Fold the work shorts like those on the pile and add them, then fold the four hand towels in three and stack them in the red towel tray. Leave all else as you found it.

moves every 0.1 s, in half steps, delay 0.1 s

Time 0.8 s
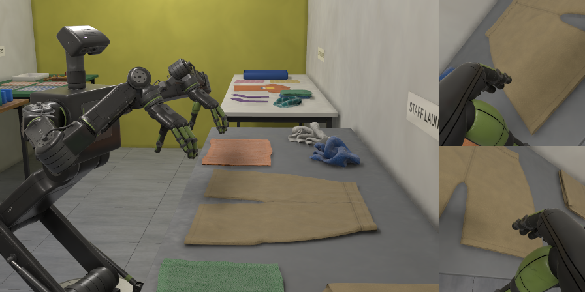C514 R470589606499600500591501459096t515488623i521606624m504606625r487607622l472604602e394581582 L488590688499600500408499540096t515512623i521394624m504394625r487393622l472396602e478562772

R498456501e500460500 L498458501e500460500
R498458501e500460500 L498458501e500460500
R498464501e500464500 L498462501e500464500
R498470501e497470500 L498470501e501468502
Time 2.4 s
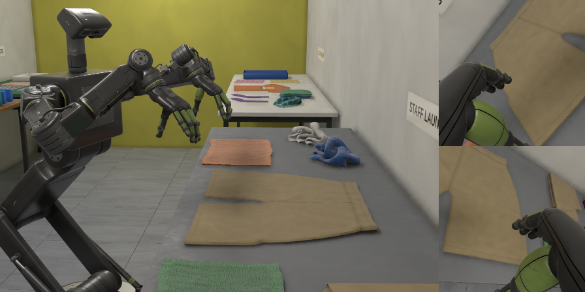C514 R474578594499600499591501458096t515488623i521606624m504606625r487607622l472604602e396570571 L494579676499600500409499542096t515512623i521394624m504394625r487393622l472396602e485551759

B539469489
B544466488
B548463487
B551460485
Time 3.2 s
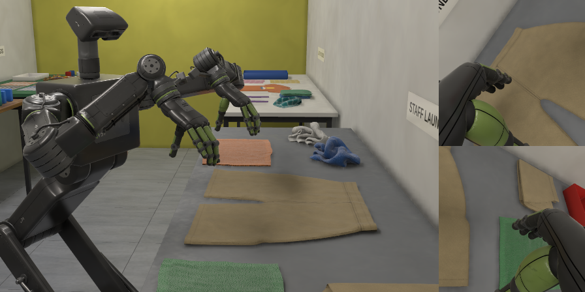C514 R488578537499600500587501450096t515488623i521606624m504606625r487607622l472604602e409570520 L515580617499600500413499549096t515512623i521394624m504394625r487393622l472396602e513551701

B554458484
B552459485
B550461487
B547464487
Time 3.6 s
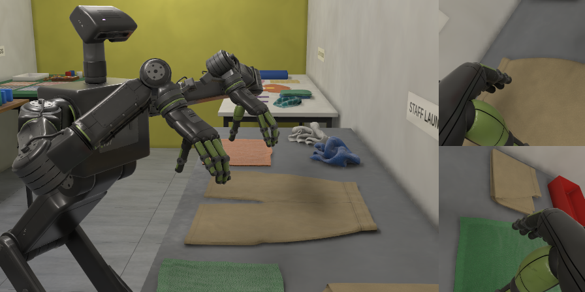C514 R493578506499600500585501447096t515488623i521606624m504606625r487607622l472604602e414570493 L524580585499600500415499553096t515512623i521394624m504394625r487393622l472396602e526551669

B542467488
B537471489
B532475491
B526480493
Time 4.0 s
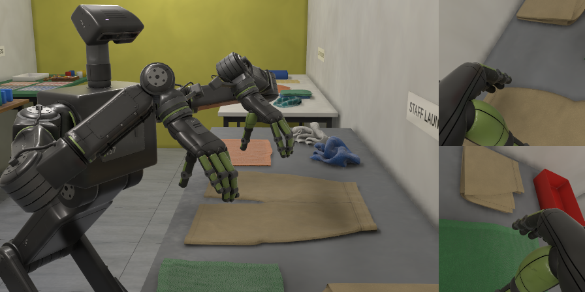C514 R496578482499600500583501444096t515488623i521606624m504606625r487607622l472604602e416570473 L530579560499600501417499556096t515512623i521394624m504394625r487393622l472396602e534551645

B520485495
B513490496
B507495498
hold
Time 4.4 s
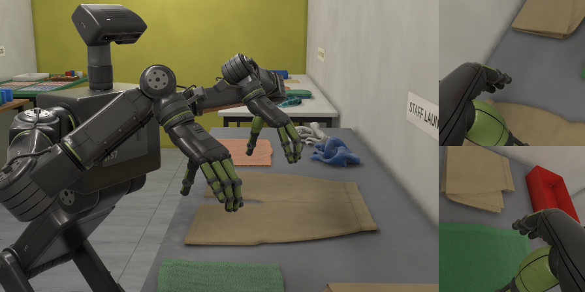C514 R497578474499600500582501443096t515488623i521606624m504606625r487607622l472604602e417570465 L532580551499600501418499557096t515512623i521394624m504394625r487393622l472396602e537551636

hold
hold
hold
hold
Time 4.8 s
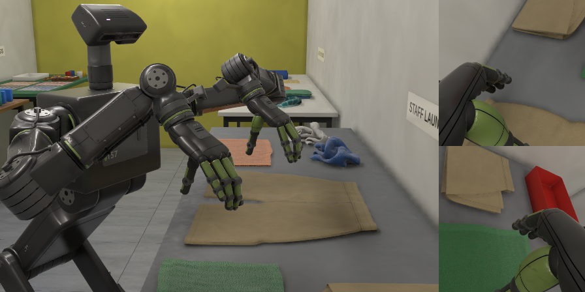C514 R497578475499600500582500443096t515488623i521606624m504606625r487607622l472604602e418570465 L532579552499600500418499557096t515512623i521394624m504394625r487393622l472396602e537551636

hold
hold
hold
L507504505500504500500t500494501i500506501m500507500r500507500l500505503
L517510507502508499500t500489501i500512501m500512500r500512500l500509505
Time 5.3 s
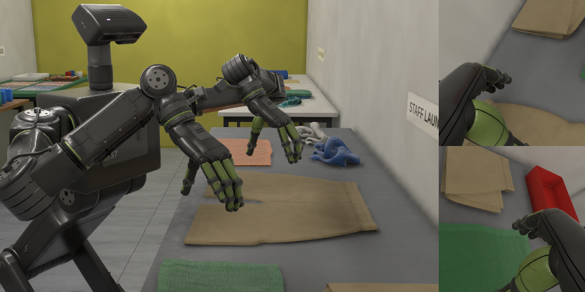C514 R498578475499600500582501443096t515488623i521606624m504606625r487607622l472604602e418570465 L532580552499600500418499557096t515512623i521394624m504394625r487393622l472396602e537551636

L525514510500510497500t500487501i500514501m500512500r500512500l500509504
L528516511500512497500t500487500i500512500m500512500r500512500l501510504
L532520512500516497500t500488500i500511500m500512500r500512500l501508503
R498498501 L539524514500518497500t500496500i500502500m500502500r500507500
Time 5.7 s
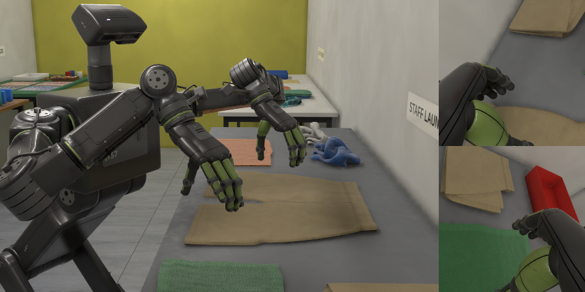C514 R498578474499600500582501443096t515488623i521606624m504606625r487607622l472604602e418570465 L538583554501600501423500564071t515496624i521411626m504409625r488409622l472408608e537555643

L547528518500520497500t500485500i500508500m500505500r500505500l500506501
L551532519500524497500t500495500i500502500m500501500
L558536521502528496500t501484498i500509499m500506499r500502500
L565540523500530494500t500504500i500499500m500503500
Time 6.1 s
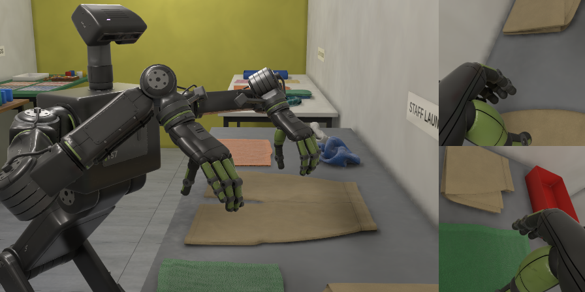C514 R498578474499600500582501443096t515488623i521606624m504606625r487607622l472604602e418570465 L547589557502600502433500575054t515485625i521418626m504414625r488415622l473415610e536559649

L571544524500532494500
L573546524500532494500
L575548525500534494500i500499500
L576548527502534493500
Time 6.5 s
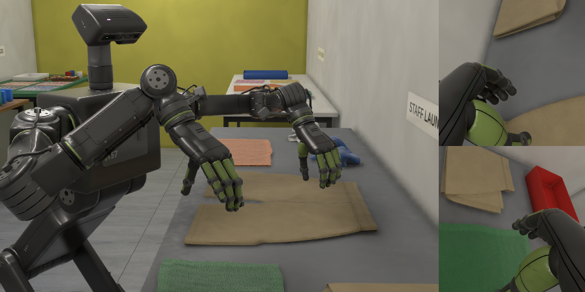C514 R498578475499600500582501443096t515488623i521606624m504606625r487607622l472604602e418570465 L564601563506600501456502590056t515489625i521417626m504417625r488416622l473415609e534566658

L572544525502534493500
L568542524502532493500
L561538522502528493500e506512482
L555534518502526496500e506510476
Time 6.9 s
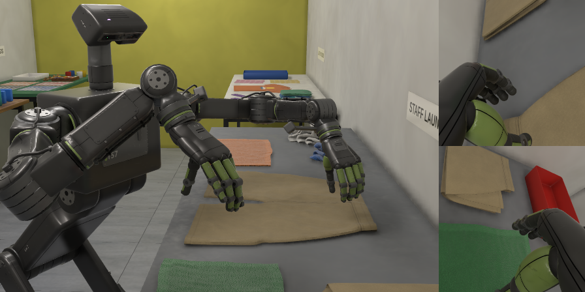C514 R498578475499600500582501443096t515488623i521606624m504606625r487607622l472604602e418570465 L579610567510600501476502597057t515489625i521417626m504417625r488416622l473415609e534570657

L546528516502524496500
L539526514502520496500
L533520511502516496500
L528518511500514497500
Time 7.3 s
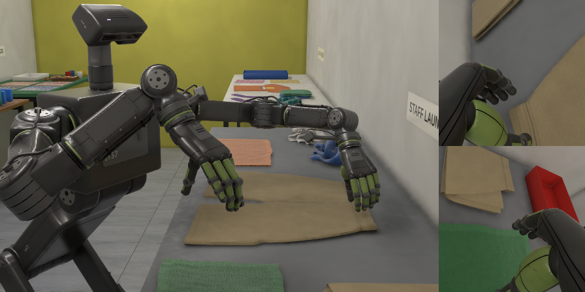C514 R498578475499600500582501443096t515488623i521606624m504606625r487607622l472604602e418570465 L591618571512599500495501600057t515489625i521417626m504417625r488416622l473415609e536573650

L523514509500512497500
L519510507500508497500
L508504503
L501498502502502499500
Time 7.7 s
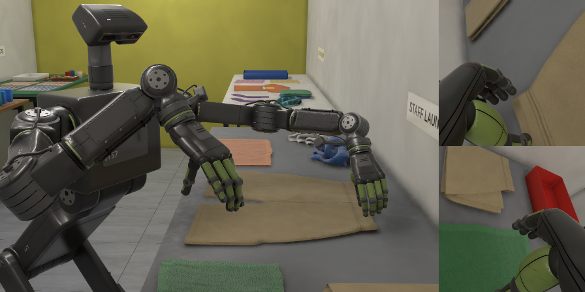C514 R498578475499600500582501443096t515488623i521606624m504606625r487607622l472604602e418570465 L596621573513599499502501600057t515489625i521417626m504417625r488416622l473415609e536574647

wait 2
L497498500
hold
L496496501
hold
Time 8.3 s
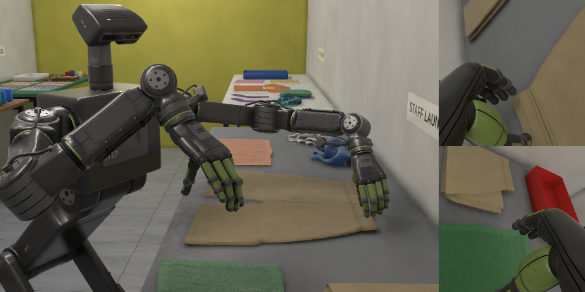C514 R498578475499600500582501443096t515488623i521606624m504606625r487607622l472604602e418570465 L596622573514599499503500600057t515489625i521417626m504417625r488416622l473415609e536574646

L496496501
hold
hold
hold
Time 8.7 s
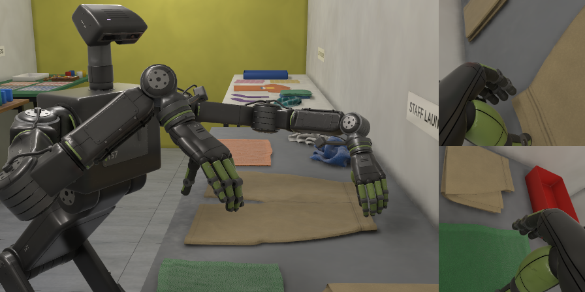C514 R498578475499600500582501443096t515488623i521606624m504606625r487607622l472604602e418570465 L596621573514599499503500600057t515489625i521417626m504417625r488416622l473415609e536574646

hold
R500500503502500499500
R504502507505500496500
R508504512510500494500
R512506516513500491500e497504500
R515506521516500488500e497504500
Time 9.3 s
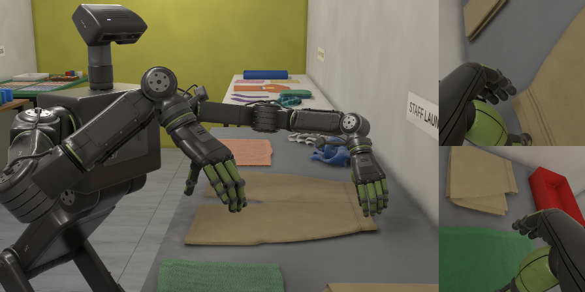C514 R500580477503600506582501443096t515488623i521606624m504606625r487607622l472604602e417571465 L596621573514599499503500600057t515489625i521417626m504417625r488416622l473415609e536574646

R518506527521500487500e494508500
R520508533527500485500e492510499
R523508539531502484500e492512499
R524506543535502483500e496516501
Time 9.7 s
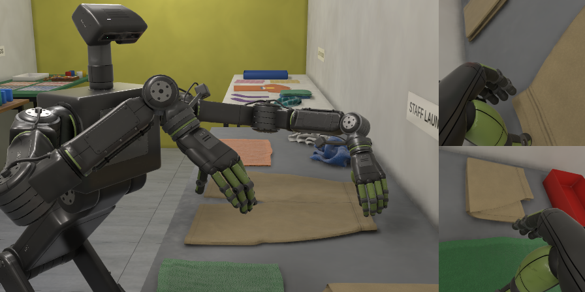C514 R505582485514596525582503443096t515488623i521606624m504606625r487607622l472604602e416573465 L596621573514599499503500600057t515489625i521417626m504417625r488416622l473415609e536574646

R524500546541504480500e493516501
R523498549547506481500e490516501
R523492551552506481500e487520500
R522486553560508480500e489522502
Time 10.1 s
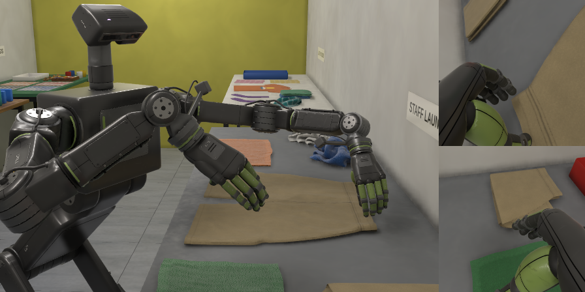C514 R512581497528579555581512442096t515488623i521606624m504606625r487607622l472604602e414577465 L596621573514599499503500600057t515489625i521417626m504417625r488416622l473415609e536574646

R522478550564510482500e486522502
R519472547571510484500e486522502
R515466539578512486500e483522502
R514458528583514489500e481524503
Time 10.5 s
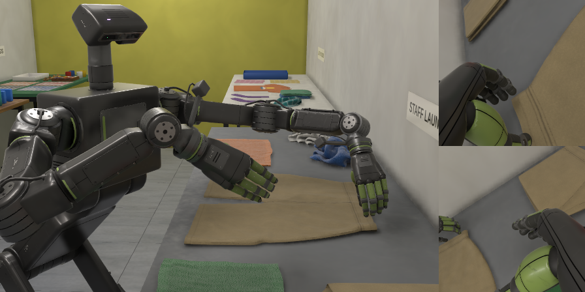C514 R517574508541537584578533447096t515488623i521606624m504606625r487607622l472604602e410582466 L596621573514599499503500600057t515489625i521417626m504417625r488416622l473415609e536574646

R510450515586516489500e483524504
R508448501593518491500e480526504
R507450483598518495500e480526504
R506454464600518496500e481524506
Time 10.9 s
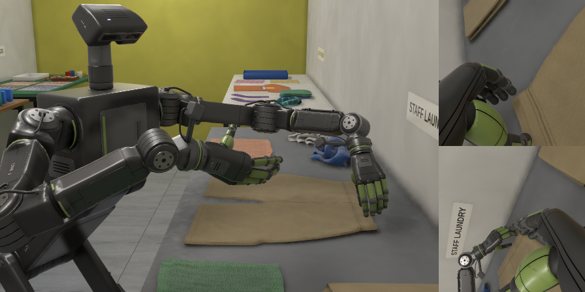C514 R520562510551482584576555465096t515488623i521606624m504606625r487607622l472604602e407586466 L596621573514599499503500600057t515489625i521417626m504417625r488416622l473415609e536574646

R503460442605518497500e478522505
R497468423610520495500e475520505
R491478407614520497500e475518505
R486482404612516498500
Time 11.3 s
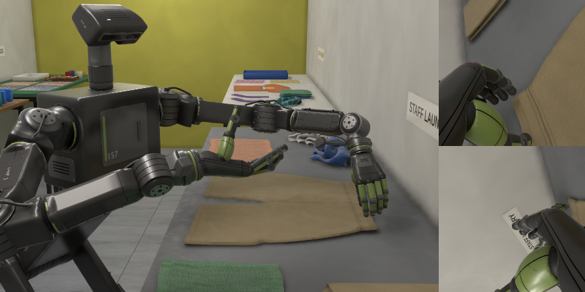C514 R521553494560429537575566506096t515488623i521606624m504606625r487607622l472604602e402590467 L596621573514599499503500600057t515489625i521417626m504417625r488416622l473415609e536574646

R485482421595508500500
R484478445575502501500e488486495
R486474465559498504500e491478492
R488474476552494505500
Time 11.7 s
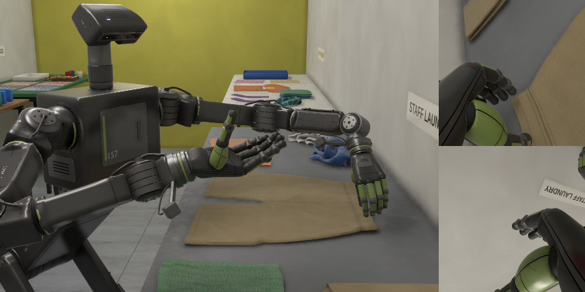C514 R518548476562423482575551542096t515488623i521606624m504606625r487607622l472604602e397589467 L596621573514599499503500600057t515489625i521417626m504417625r488416622l473415609e536574646

R487476479551492507500
R487480482549492508500e491472492
R492488488550492509500e495478494
R500502494553494512500e500480494
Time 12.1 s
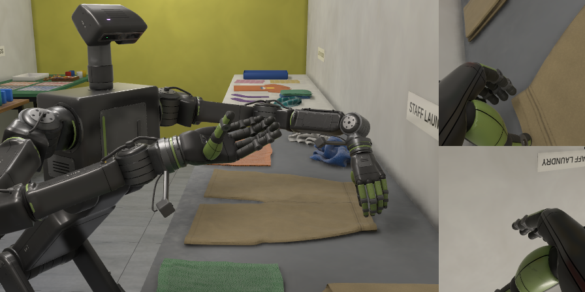C514 R516545470568442456569532564096t515488623i521606624m504606625r487607622l472604602e395582464 L596621573514599499503500600057t515489625i521417626m504417625r488416622l473415609e536574646

R513524502557494517500
R526548518562494523500e526496499
R536572535564492532500e542506503
R541594557565492539500
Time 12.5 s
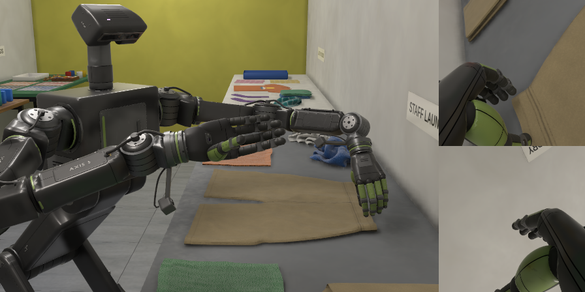C514 R522557473578479440562511577096t515488623i521606624m504606625r487607622l472604602e400581464 L596621573514599499503500600057t515489625i521417626m504417625r488416622l473415609e536574646

R536604572561492543500
R524606590555488548500e556508510
R512606600551486553500e554510511
R498600608547486555500e553506512
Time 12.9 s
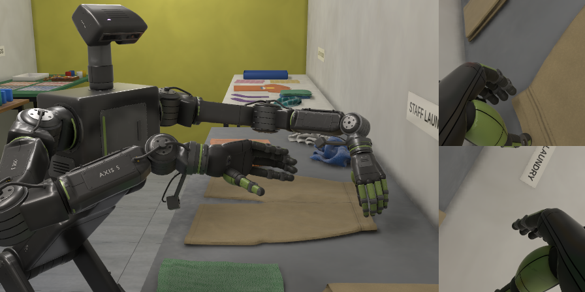C514 R528582492579533448555498583096t515488623i521606624m504606625r487607622l472604602e411583466 L596621573514599499503500600057t515489625i521417626m504417625r488416622l473415609e536574646

R485590611539484554500e551504514
R473578610533482554500
R461570608529482552500
R451562603526482552500
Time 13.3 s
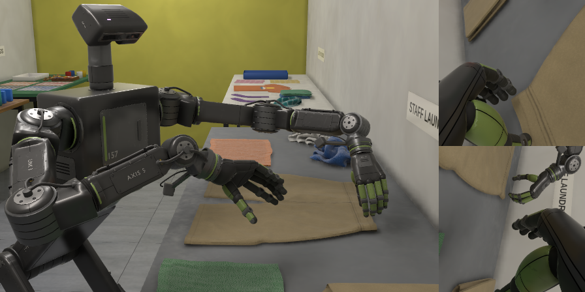C514 R522602516562572471546496589096t515488623i521606624m504606625r487607622l472604602e422584469 L596621573514599499503500600057t515489625i521417626m504417625r488416622l473415609e536574646

R445550595522480550500
R441540585518480545500
R439530576515480542500
R438524566510482539500
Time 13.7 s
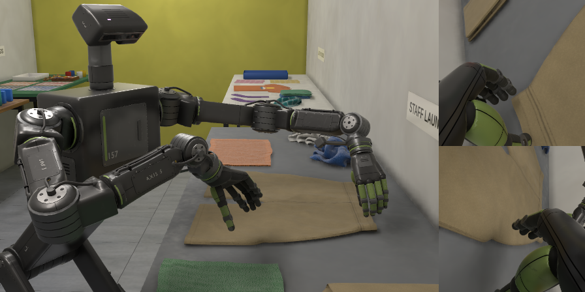C514 R511612534539591488535498594096t515488623i521606624m504606625r487607622l472604602e428584472 L596621573514599499503500600057t515489625i521417626m504417625r488416622l473415609e536574646

R442516558509482535500
R445510550508482530500e523498512
R450508540505484527500e522494510
R456504532504488523500e519496510
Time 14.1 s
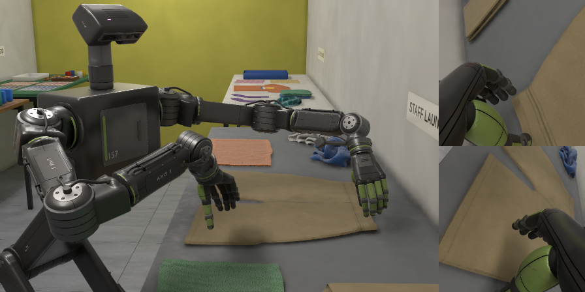C514 R498616547516599497522499597096t515488623i521606624m504606625r487607622l472604602e433585475 L596621573514599499503500600057t515489625i521417626m504417625r488416622l473415609e536574646

R463500524504490520500
R470500518503490516500
R479500513502494511500
R484500509501496507500
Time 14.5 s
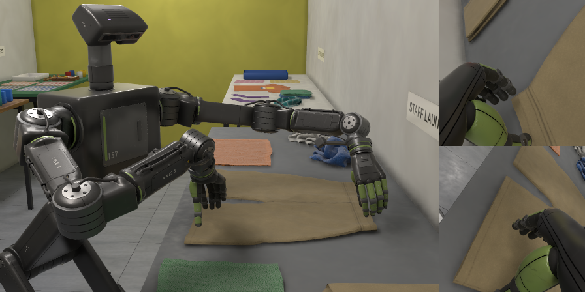C514 R490617553501600500514500599096t515488623i521606624m504606625r487607622l472604602e437584477 L596621573514599499503500600057t515489625i521417626m504417625r488416622l473415609e536574646

hold
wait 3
R497496500
hold
R496496498
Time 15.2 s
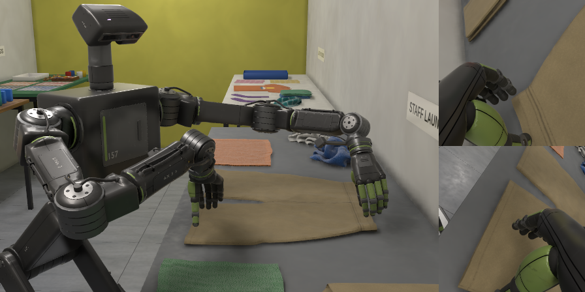C514 R489617553500600500514500599096t515488623i521606624m504606625r487607622l472604602e437584477 L596621573514599499503500600057t515489625i521417626m504417625r488416622l473415609e536574646

hold
hold
Rt500501500i500499500m500499500r500499500l500499500
R497502500t500512501i500488501m500488500r500488500l500491505 L497498500
R497504500t500511501i500487501l500492504 L496500498
